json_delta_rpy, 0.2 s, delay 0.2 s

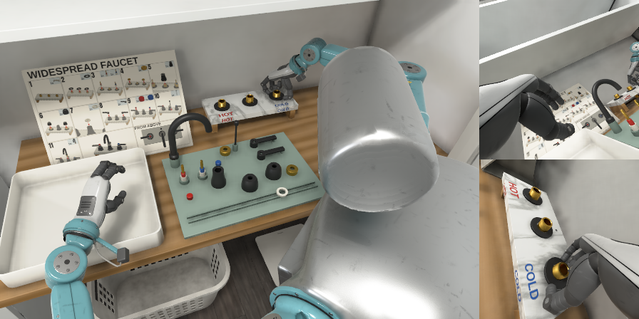R 539 -539 64, -1 -2 -100, 100 6 -1, 33, tips 15 14 111, 16 79 112, 6 44 63. L 588 109 148, 35 -78 -52, -37 39 -84, 40, tips 15 -19 124, 21 -75 125, 4 -74 125. Base. Camera 81 375 709, 40 -60 -69, -82 -57 2

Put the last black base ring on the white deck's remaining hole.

{"right": {"position": {"x": 0.0, "y": 0.0, "z": 1.3}, "grip": 0.33, "thumb": {"thumb_x": -0.2, "thumb_y": -4.6, "thumb_z": 1.0}, "index": {"index_x": -0.6, "index_y": 4.6, "index_z": 1.7}, "middle": {"middle_x": 0.0, "middle_y": 0.9, "middle_z": -0.5}}}
